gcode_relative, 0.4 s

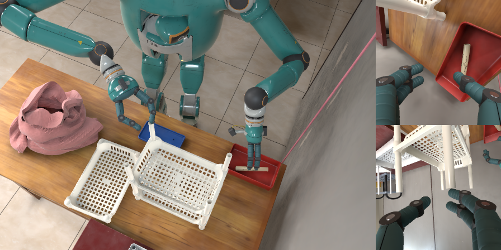R 519 7 344, 67 64 -37, -69 72 1, 27, tips 0 -22 145, 12 25 149, -12 21 147. L 494 363 127, 53 14 -83, -84 -4 -54, 50, tips 0 34 145, 12 -33 147, -12 -33 147. Base. Camera 975 179 1222, -47 -4 -88, -15 99 3

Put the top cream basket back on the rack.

T1 G91 G1 X-16.5 Y-23.7 Z10.5 A-0.4 B2.5 C-1.5 S36.6
T1 M100 (thumb) 0.0 -4.9 0.0
T1 M100 (index) 0.0 0.1 -2.1
T1 M100 (middle) 0.0 5.3 0.1
T2 G91 G1 X0.0 Y0.0 Z0.0 A0.0 B0.0 C0.0 S50.0
